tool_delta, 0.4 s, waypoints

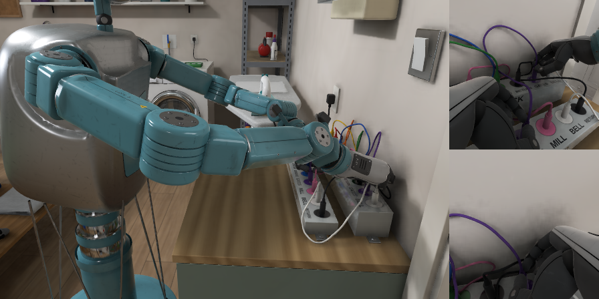R 330 348 676, 37 69 62, 86 -1 -50, 1, tips 18 34 107, 19 56 108, 6 44 68. L 224 377 774, -21 67 -71, -95 2 30, 1, tips 18 -34 108, 18 -56 109, 6 -44 67. Base. Camera 436, 0 37 93, 100 0 0

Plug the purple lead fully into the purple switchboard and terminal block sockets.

R497499503500500500499t501510495i501490495m500500498 L497500502500500500499t503474481i506525481m500500496 B500500500
